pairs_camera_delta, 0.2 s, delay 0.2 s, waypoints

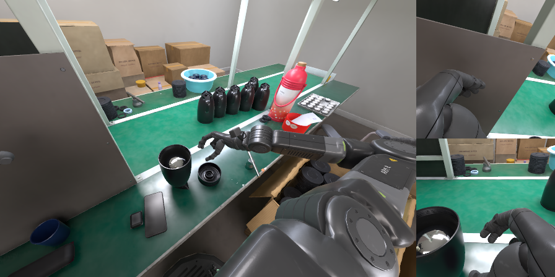R -13 55 559, -65 67 36, -40 -71 58, 51, tips 15 15 124, 24 81 126, 6 81 125, -10 40 66, -21 39 59. L -310 -2 198, 44 4 90, 80 45 -41, 96, tips 15 12 123, 21 -106 124, 4 -106 125, -13 -107 122, -28 -104 102. Camera 601, 6 -73 -68

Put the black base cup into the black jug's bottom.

R: position x=+25 y=+18 z=+18 rotation rx=+8.2 ry=+3.5 rz=-15.8 grip=-15 thumb thumb_x=+0 thumb_y=+2 thumb_z=+0 index index_x=+0 index_y=-4 index_z=+0 middle middle_x=+0 middle_y=-4 middle_z=-1 ring ring_x=+0 ring_y=+0 ring_z=+0 little little_x=+0 little_y=+0 little_z=+1 | L: position x=+0 y=+0 z=+0 rotation rx=-0.1 ry=+0.1 rz=-0.2
